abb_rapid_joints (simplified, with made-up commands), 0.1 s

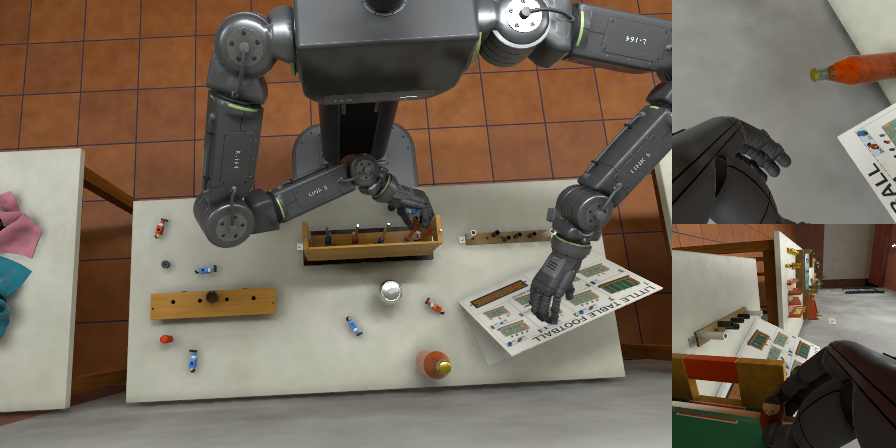R joints 54 21 -119 121 -25 -54 31, 299 97 843, 69 21 -70, -16 98 13, 10, tips 11 27 104, 18 48 106, 4 50 106, -10 43 101, -23 43 92. L joints 81 83 -105 126 14 -30 11, 502 319 987, 66 38 -65, -50 87 0, 50, tips 12 -8 104, 18 -71 106, 4 -70 105, -10 -71 102, -23 -73 92. Torso joints 772. Base. Camera 527 -97 1946, -21 1 -98, 6 100 0
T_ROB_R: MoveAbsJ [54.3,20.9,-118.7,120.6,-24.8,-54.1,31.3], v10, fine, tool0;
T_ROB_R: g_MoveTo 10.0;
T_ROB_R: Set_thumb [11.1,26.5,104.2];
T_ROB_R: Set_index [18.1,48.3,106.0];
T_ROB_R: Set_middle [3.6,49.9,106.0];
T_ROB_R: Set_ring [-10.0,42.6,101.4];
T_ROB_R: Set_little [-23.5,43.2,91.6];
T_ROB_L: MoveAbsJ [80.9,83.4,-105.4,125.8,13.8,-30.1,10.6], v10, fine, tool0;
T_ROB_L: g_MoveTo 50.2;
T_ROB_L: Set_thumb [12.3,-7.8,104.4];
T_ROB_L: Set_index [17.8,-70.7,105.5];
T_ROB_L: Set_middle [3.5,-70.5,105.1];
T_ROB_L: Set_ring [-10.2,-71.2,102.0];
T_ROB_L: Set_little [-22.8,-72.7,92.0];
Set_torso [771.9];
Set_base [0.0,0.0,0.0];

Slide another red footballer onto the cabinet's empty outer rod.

T_ROB_R: MoveAbsJ [48.1,20.6,-120.0,112.4,-37.8,-51.5,35.1], v400, fine, tool0;
T_ROB_R: g_MoveTo 0.0;
T_ROB_R: Set_thumb [13.2,37.5,101.1];
T_ROB_R: Set_index [17.2,38.5,102.4];
T_ROB_R: Set_middle [3.8,46.1,104.5];
T_ROB_R: Set_ring [-10.0,41.9,101.5];
T_ROB_R: Set_little [-23.4,43.0,91.6];
T_ROB_L: MoveAbsJ [80.8,83.4,-105.4,125.7,13.6,-30.1,10.8], v10, fine, tool0;
T_ROB_L: Set_thumb [12.1,-7.7,104.7];
T_ROB_L: Set_index [17.8,-70.8,105.5];
T_ROB_L: Set_middle [3.6,-70.5,105.7];
T_ROB_L: Set_ring [-10.2,-71.4,102.0];
T_ROB_L: Set_little [-22.7,-72.7,92.1];
Set_base [0.0,-0.1,0.0];
